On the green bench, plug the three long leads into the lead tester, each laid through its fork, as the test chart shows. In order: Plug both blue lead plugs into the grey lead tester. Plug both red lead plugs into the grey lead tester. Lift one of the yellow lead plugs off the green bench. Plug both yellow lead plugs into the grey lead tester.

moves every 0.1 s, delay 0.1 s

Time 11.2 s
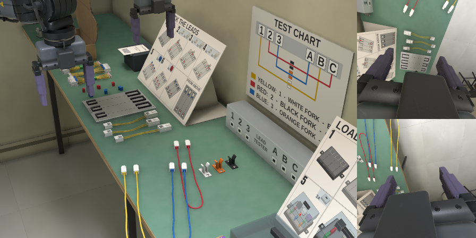C530 R439626487500600500410500456094e363582535 L483625574500600500410500456094e427579643

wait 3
Re499499494
hold
Re501498493
hold
Re503496492
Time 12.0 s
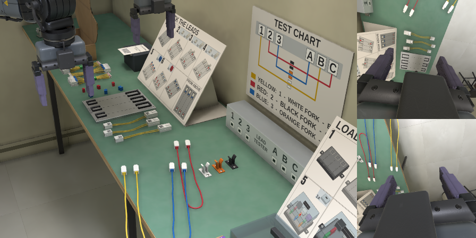C530 R439627487500600500410500456094e363582533 L483625574500600500410500456094e427579643

hold
hold
hold
hold
hold
B502499504
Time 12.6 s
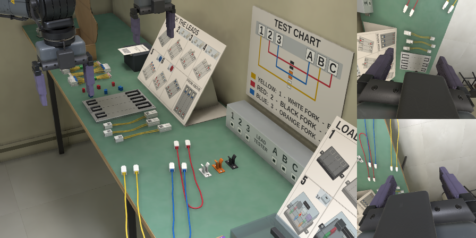C530 R439627487500600500410500456094e364581531 L483625574500600500410500456094e427579643

B504498510
B507496517
B510494524
B514492531
B517491538
